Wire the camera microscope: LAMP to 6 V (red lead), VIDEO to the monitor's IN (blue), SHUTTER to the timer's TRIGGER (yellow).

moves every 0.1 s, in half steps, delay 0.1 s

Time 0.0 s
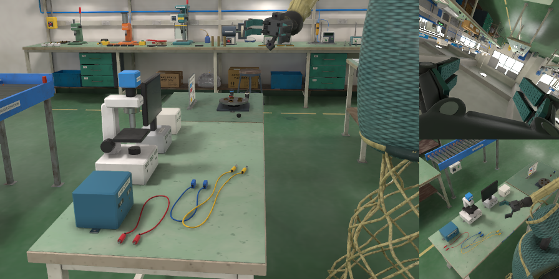C518 R540524604446507416584514448112e641447717

hold
B502500506
B508500520
R496502499 B515501538
R490504497 B521501551
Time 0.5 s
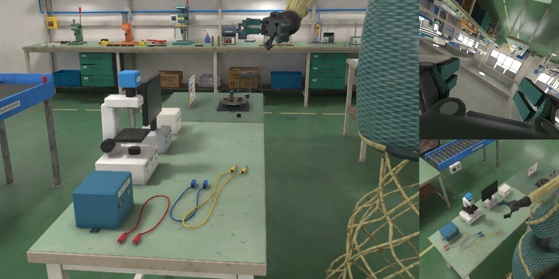C518 R535523599451507413587515453112e628447718

B523501556
B522501554
B519501546
B512500530
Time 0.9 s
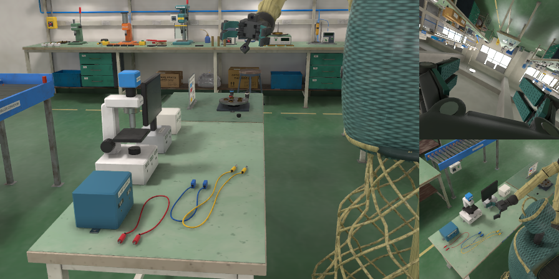C518 R520524582466507406593514467112e595447715

hold
R508498503
hold
hold
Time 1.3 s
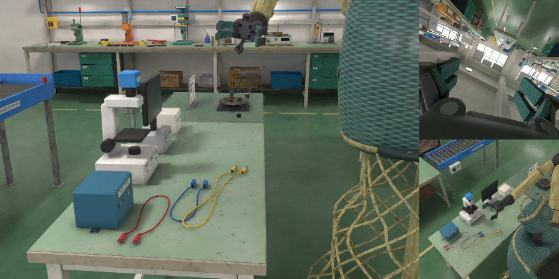C518 R520523580468507406594515469112e591447714

hold
hold
hold
R502498500
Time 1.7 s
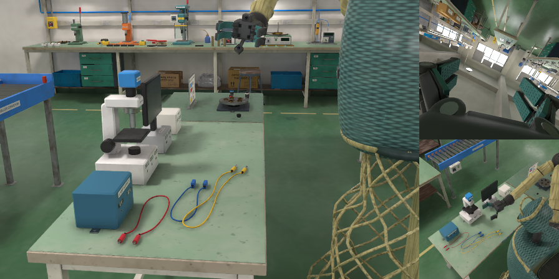C518 R519524580468507406594514469112e590447714

hold
hold
hold
R502500498
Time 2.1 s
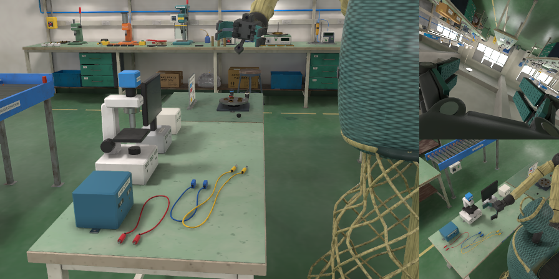C518 R519524581468507406594514469112e591447714

R502502496502498502500
R500504494502496504500
R501504492504494504500
R503506490506492506500
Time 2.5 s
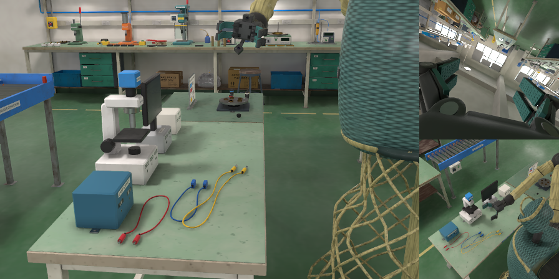C518 R520524580470508405594517472112e589446713

R503508488505492508500e486502493
R503510486505490508500e482504495
R503512486507488511500e481502491
R505514484507486513500e477498486
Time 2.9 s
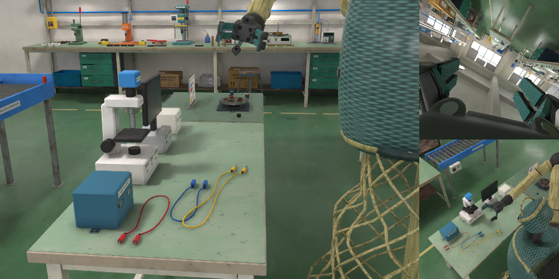C518 R520526577477510403595525480112e586446712

R507518481509484513500e473500484
R508520479511482515500e471500482
R507522481511480517500e469500480
R509526481511478517500e468500477
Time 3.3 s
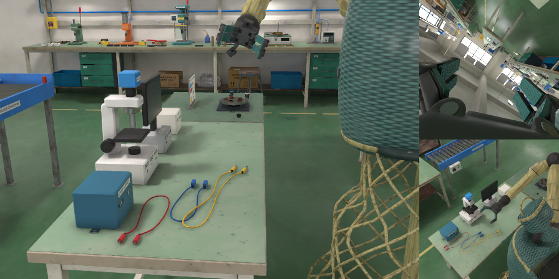C518 R522531573488515402593536495112e580447708

R510530479513476517500e464502475
R510532479513474519500e462504475
R509536481513474519500e460504473
R509540483514474521500e460504471
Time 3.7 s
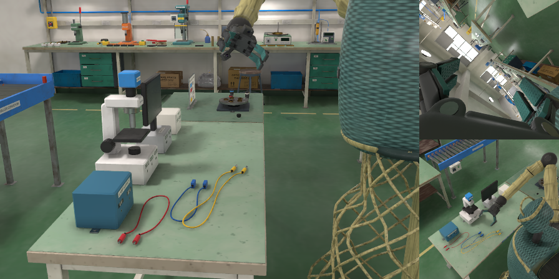C518 R524538569504524403586549516112e571448702

R511544483514472521500e458506469
R509548483514470523500e456508467
R507552484516468523500e455510464
R505554486516466523500e455510462
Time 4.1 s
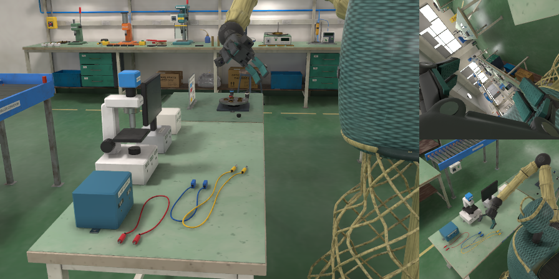C518 R526549565520537409570559540112e562450696

R505556490516466523500e455512462
R503560490516466525500e453514460
R499560492514464527500e453516458
R494564494516464525500e453518456
